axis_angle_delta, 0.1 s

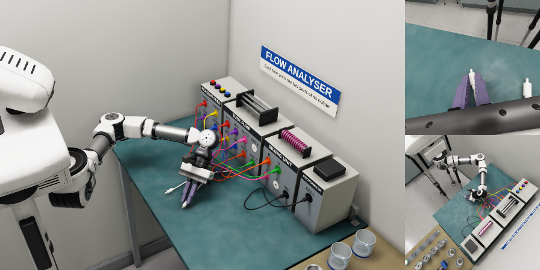R 597 -50 26, -61 -37 -70, -53 85 1, 10. Base. Camera 150 -954 1028, 40 71 -58, 87 -49 0

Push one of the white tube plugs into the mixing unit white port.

position: 0.5 -0.3 3.8; rotation: 0.02 -0.06 1.00 11.5; gripper: 0.0
base: 0.0 0.0 0.0
